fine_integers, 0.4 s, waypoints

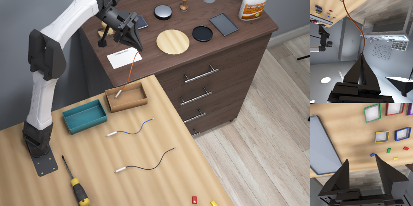R 395 -297 1000, 2 1 -100, -2 100 1, 75. L 472 374 1135, 53 -76 -37, 82 57 0, 2. Camera 79 -417 2148, 28 48 -83, 89 -45 5
39467,-29654,100002,-313,31251,191,7500,47184,37441,113514,9197,17741,-6306,153

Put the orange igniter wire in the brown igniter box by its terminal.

39470,-29651,100003,-314,31251,191,7500,45623,37282,109342,10039,20355,-5241,0
